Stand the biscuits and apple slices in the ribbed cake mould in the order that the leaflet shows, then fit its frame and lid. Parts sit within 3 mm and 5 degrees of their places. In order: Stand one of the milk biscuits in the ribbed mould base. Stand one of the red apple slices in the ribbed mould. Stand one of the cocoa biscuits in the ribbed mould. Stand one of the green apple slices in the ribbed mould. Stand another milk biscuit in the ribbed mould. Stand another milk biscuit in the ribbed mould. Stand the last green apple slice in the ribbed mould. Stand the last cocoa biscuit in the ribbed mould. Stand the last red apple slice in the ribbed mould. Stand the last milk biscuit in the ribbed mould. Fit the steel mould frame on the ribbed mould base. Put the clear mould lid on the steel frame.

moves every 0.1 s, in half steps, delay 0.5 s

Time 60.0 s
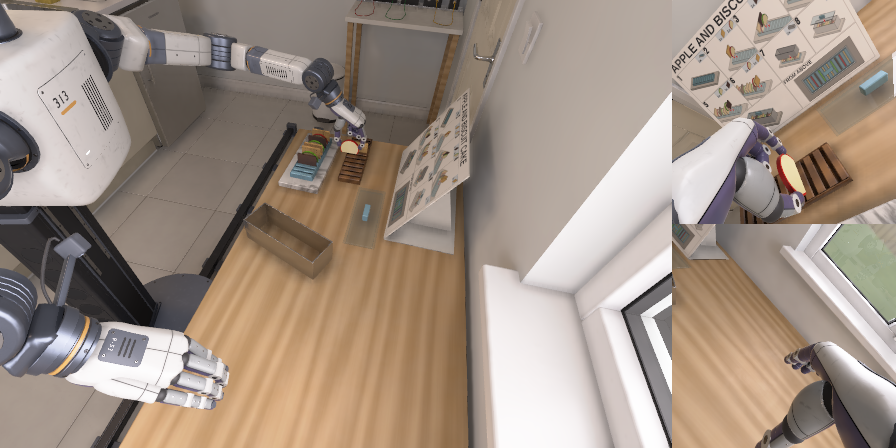C548 R453624287500600500600500503096t515488623i521606624m504606625r487607622l472604602e367524274 L518658471501600500403501524033t515487624i515421625m507457564r490459558l478459552e421609513

L439538485499502502500
L467556492
L488556498t500490499
L498540499
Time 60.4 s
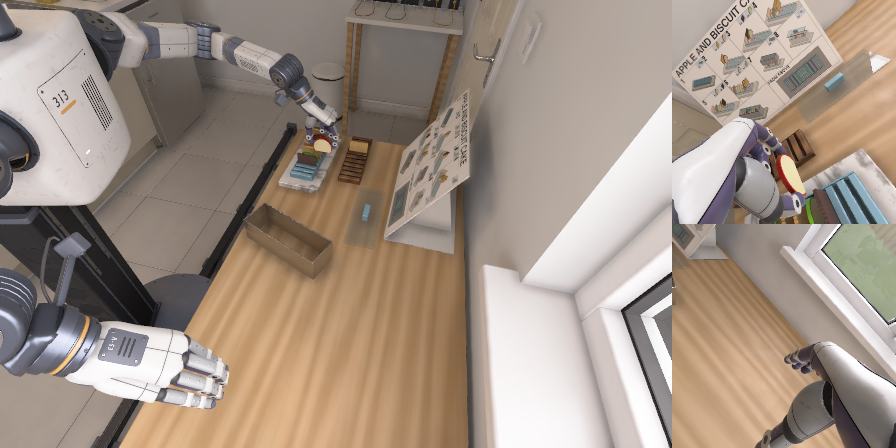C548 R453624287500600500600500503096t515488623i521606624m504606625r487607622l472604602e367523274 L498655467501600501403501526034t515487624i515421625m506455563r490458557l478458551e408605522

L500520500i501510499
L498508499
hold
hold
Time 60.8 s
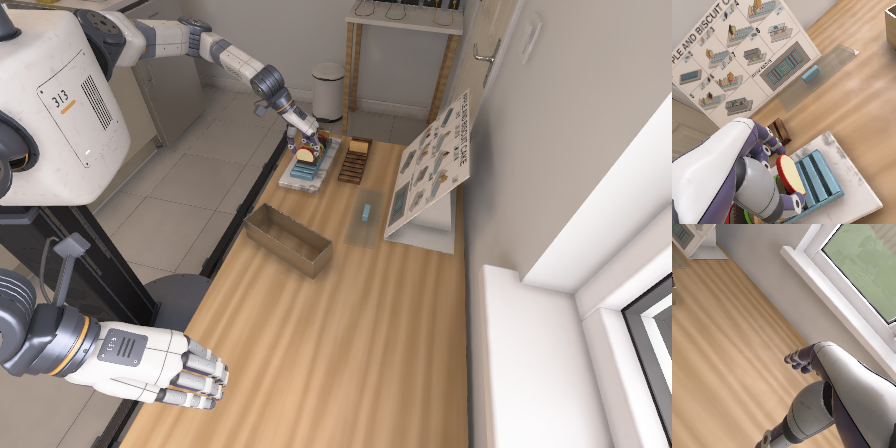C548 R453624287500600500600500503096t515488623i521606624m504606625r487607622l472604602e367524274 L485663464501600500404500528034t515487624i515421625m506455562r490457556l478458551e400605526

L502504501
L502510501
L500516500
L500518500
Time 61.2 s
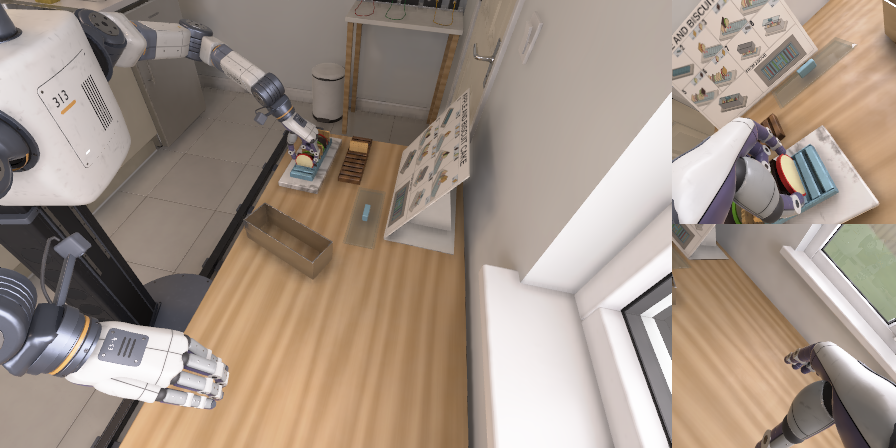C548 R453624287500600500600500503096t515488623i521606624m504606625r487607622l472604602e367523274 L484667464500600500404500528034t514487624i515421625m506455562r490457556l478458551e399607525

L500518500
L500516500t500493500i501507500
L501512498t500498500i500502500
L501508498t500501500i500499500
Lt500503500i500497500
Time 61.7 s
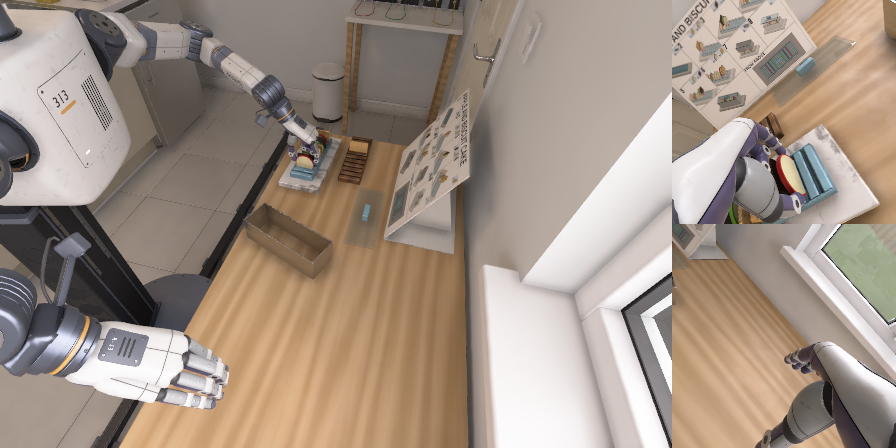C548 R453624287500600500600500503096t515488623i521606624m504606625r487607622l472604602e367523274 L484669464500600500404500528034t514487624i515421625m506455562r490457556l478458551e400607525

L499500502t500505500i500495500
L499490502t500511500i500488500m500501505r500500503l501502502
L500474500t501508500i500490500m500502507r500501504l501503503
L501448498i500494500m500501508r500502507l500502506
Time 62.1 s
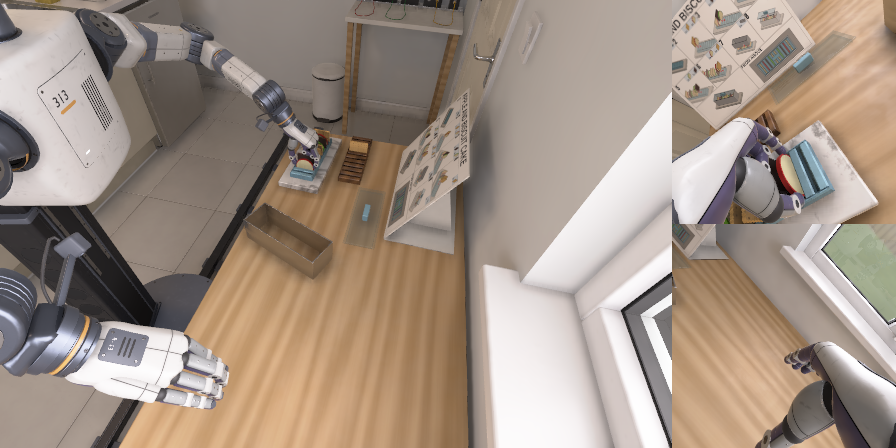C548 R453624287500600500600500503096t515488623i521606624m504606625r487607622l472604602e367523274 L485673464500600500404500528035t514488624i515420625m506455562r490457556l478458551e400609524

L504430501t501500500i501500500m500500506r500501504l500501503
L515434512m500500505r500500504l500500502
L530450522i500501500r500500502l501500502
L552476537r500500502
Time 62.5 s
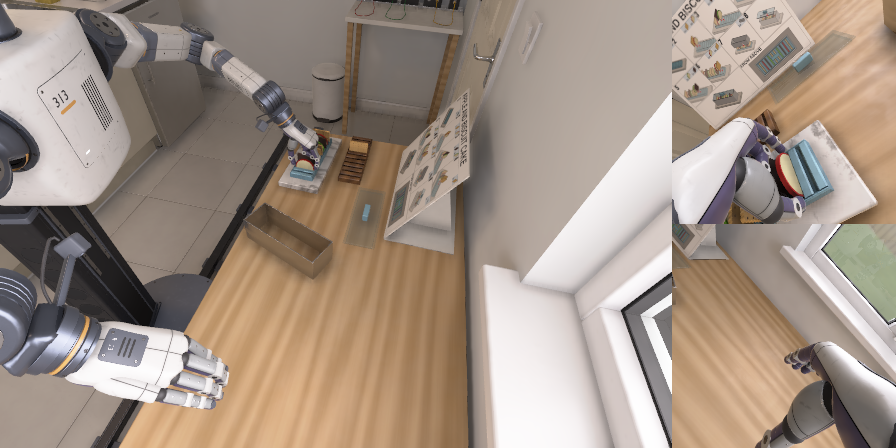C548 R453624287500600500600500503096t515488623i521606624m504606625r487607622l472604602e367523274 L484672464500600500404500528043t514493624i515414625m506455563r490457556l478459551e399609524

L573494549500498500500r500500502e530498490
Re495506496 L585506558l500500502
L590508562500498500500r500501501
L591508565500496500500r500501501
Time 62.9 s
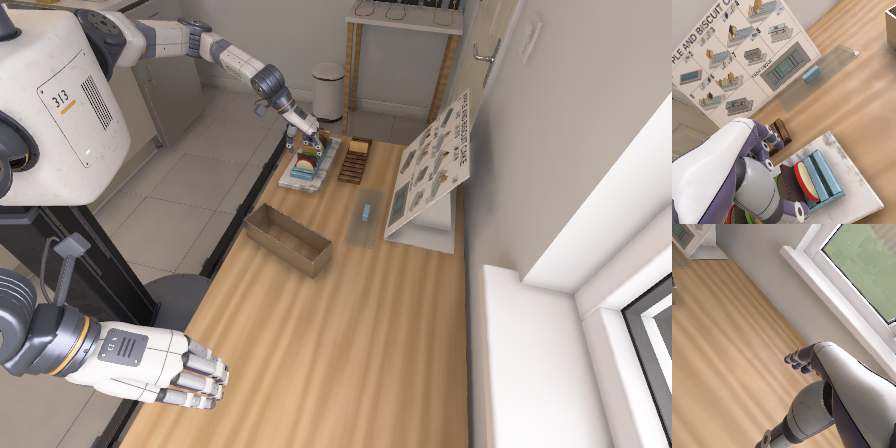C548 R453624287500600500600500503096t515488623i521606624m504606625r487607622l472604602e367523274 L486660464501600500404500528050t515498624i515409625m506456572r490459562l478461556e400604526

L591508565
L588508561
L583512557501498498500
L568522547
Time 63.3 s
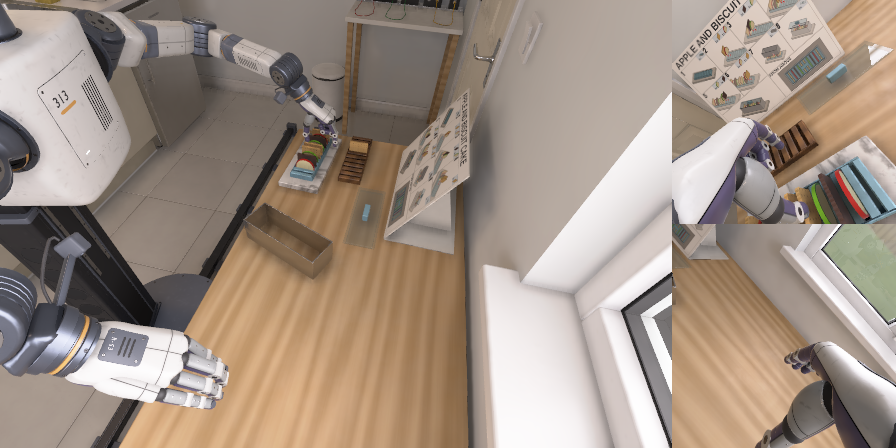C548 R453624287500600500600500503096t515488623i521606624m504606625r487607622l472604602e366524274 L497657472500600500404500527049t515497624i515409625m506457574r490459565l479461558e406604524

L547534533501498498500
L525536518
L510530508
L501518503
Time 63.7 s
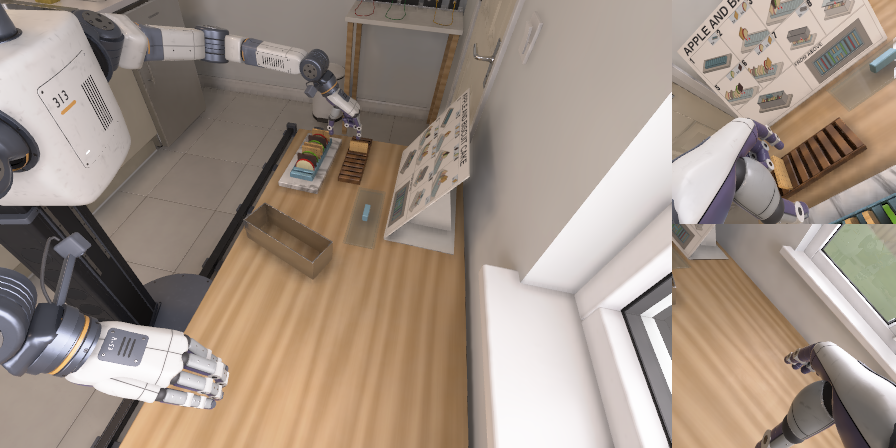C548 R453624287500600500600500503096t515488623i521606624m504606625r487607622l472604602e366524273 L518659487499600500403500525049t515497624i515409625m506457574r490460566l479461559e416606517

hold
hold
L498510499
L498520499500498500500
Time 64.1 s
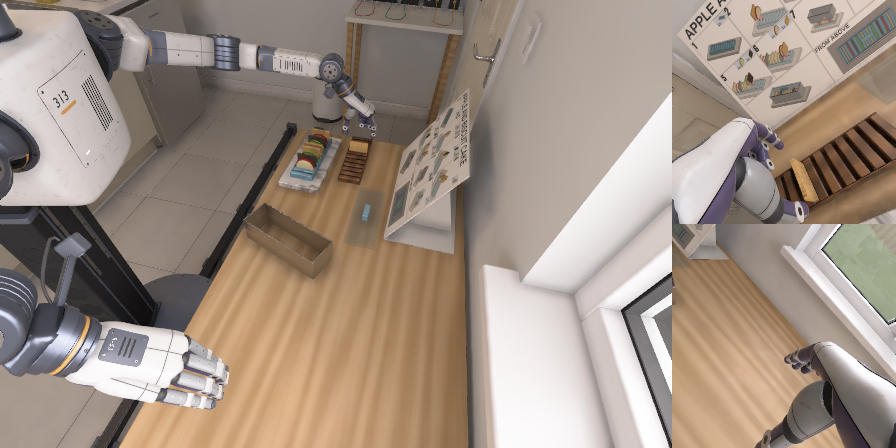C548 R453624287500600500600500503096t515488623i521606624m504606625r487607622l472604602e366524273 L529665494500600499403500524049t515497624i515409625m506457574r490460566l479461559e425609510

L500534500
L500540500t500494500i500506500
L500538500t500488500i500512500
L500526500t500492500i500506500
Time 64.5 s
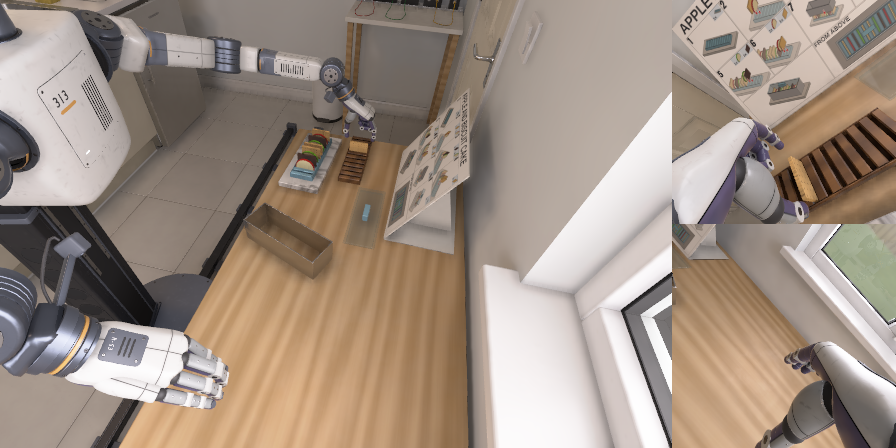C548 R453624287500600500600500503096t515488623i521606624m504606625r487607622l472604602e366524273 L529667495500600500403500524049t515497624i515409625m506457574r490460566l479461559e425610509

L500514500t500495500i501504500r500500499
Lt500491500i501507500m500500497r500500497l501499498
Lt500487499i501512499
L500498500t501488499m500500497r500500497l501500497
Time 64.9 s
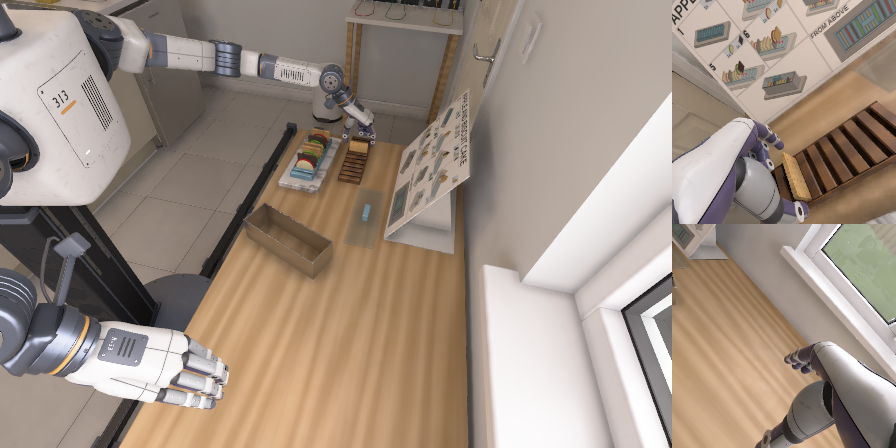C548 R453624287500600500600500503096t515488623i521606624m504606625r487607622l472604602e366524273 L529673495500600500403500523048t515497624i515410625m506457574r490460566l479461559e425613508

L500488500t501487499i501514499m500500497r500500497l500500498
L500472500t501487499m500500497l500500498
L500446500m500500497r500500497l500500498e498472516
L498424499m500500497r500500497l501499498
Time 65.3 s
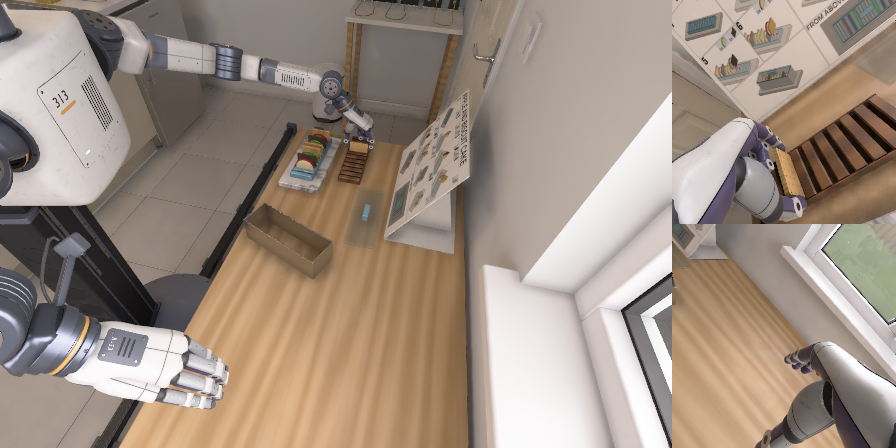C548 R453624287500600500600500503096t515488623i521606624m504606625r487607622l472604602e366524273 L529677495500600500403500523039t515490624i515416625m506457573r490460565l479461559e425614507

L488418491
L476430480t501486499m500500497r500499497l500499498
L454452463499502502500
L434472449
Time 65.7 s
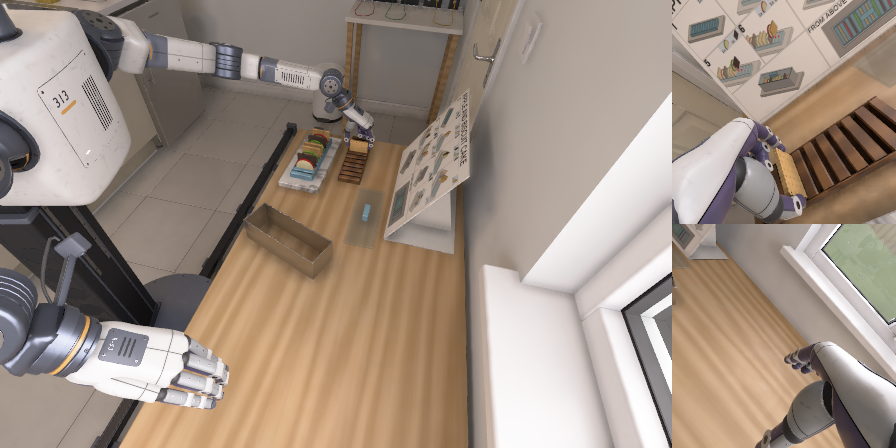C548 R453624287500600500600500503096t515488623i521606624m504606625r487607622l472604602e366524273 L529674495500600500403500523037t515489624i515417625m506457569r490460561l479460556e425613507

L418488439500502500500m500499498r499499499l500499498
L414494433500504500500
L413496430
L413498430499502502500m500499499r500498499e460484526
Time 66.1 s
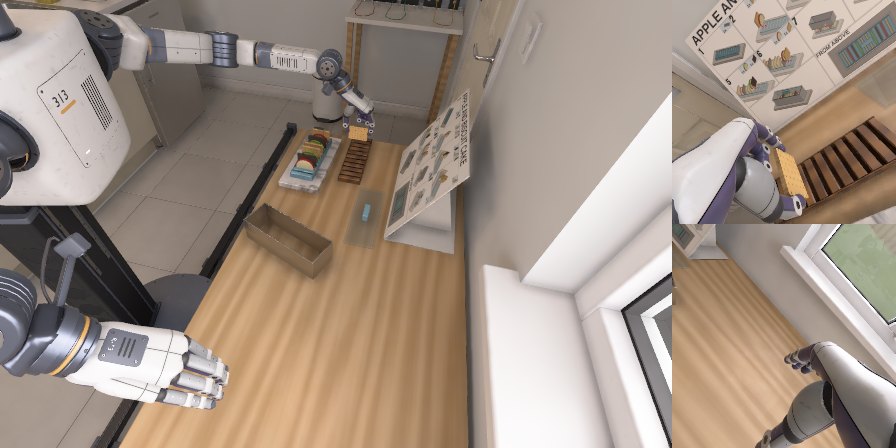C548 R453624287500600500600500503096t515488623i521606624m504606625r487607622l472604602e366524273 L526659493501600500403501523037t515489624i515417625m507456566r491460558l479459554e422607513

L411498430499502502500e466484521
L413498430499504502500e471494515
L424506441
L438518450
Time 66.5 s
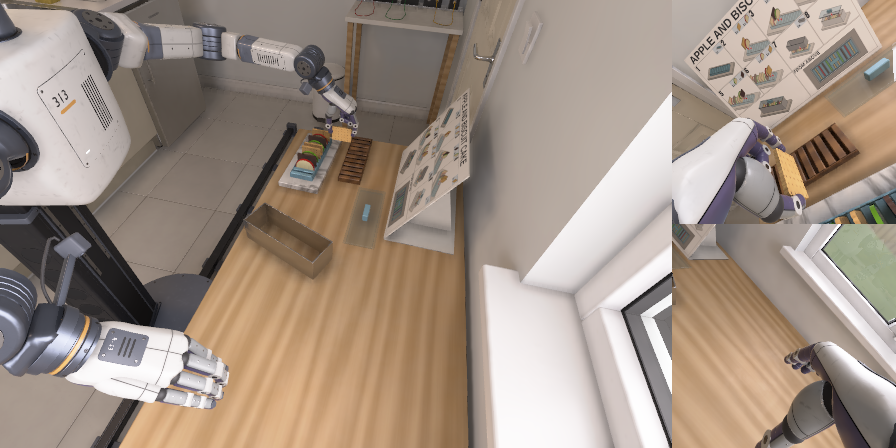C548 R453624287500600500600500503096t515488623i521606624m504606625r487607622l472604602e366524273 L513655482501600500403501525037t515489624i515417625m507456564r490459557l478459552e412605520

L461540468499502502500
L479556481
L492552493
L496536499
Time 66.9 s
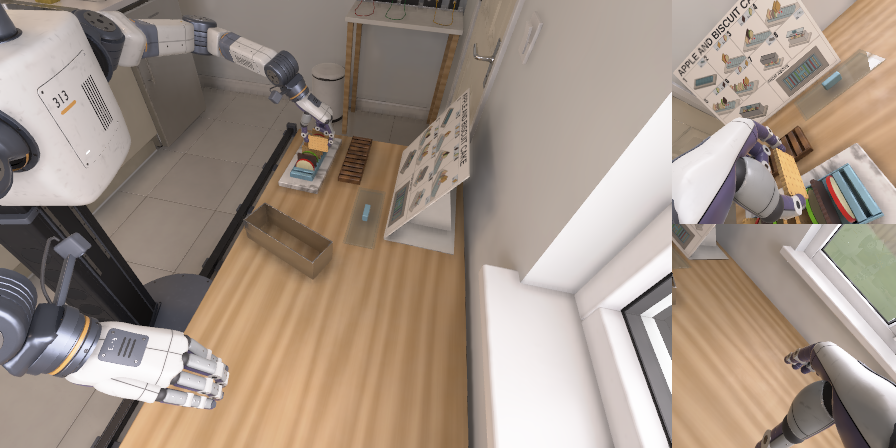C548 R453624287500600500600500503096t515488623i521606624m504606625r487607622l472604602e366524273 L493654466501600501404501527038t515489624i515417625m506455562r490457556l478458551e404603525

L500520500
hold
L500500500
hold
